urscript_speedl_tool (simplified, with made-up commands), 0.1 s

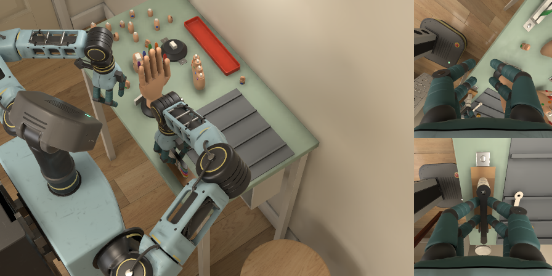R -103 1395 824, 0 100 0, 82 0 57, 6, tips 18 -10 131, 19 12 131, -19 12 131, -19 -11 131. L -279 1327 975, 0 100 0, 35 0 94, 23, tips 19 20 131, 19 -20 131, -19 -20 131, -19 19 131. Base. Camera 2227, 0 85 53, 100 1 0

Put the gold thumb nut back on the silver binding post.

right: speedl(in_tool([0.000, 0.000, 0.000, 0.00, 0.00, 0.00]), a=5)
right: rq_move(255)
right: set_thumb([0.000, 0.000, 0.000])
right: set_index([0.000, 0.000, 0.000])
right: set_middle([0.000, 0.000, 0.000])
right: set_ring([0.000, 0.000, 0.000])
left: speedl(in_tool([0.000, 0.000, 0.000, 0.00, 0.00, 0.00]), a=5)
left: rq_move(202)
left: set_thumb([0.000, 0.000, 0.000])
left: set_index([0.000, 0.000, 0.000])
left: set_middle([0.000, 0.000, 0.000])
left: set_ring([0.000, 0.000, 0.000])
set_base([0.000, 0.000, 0.00])
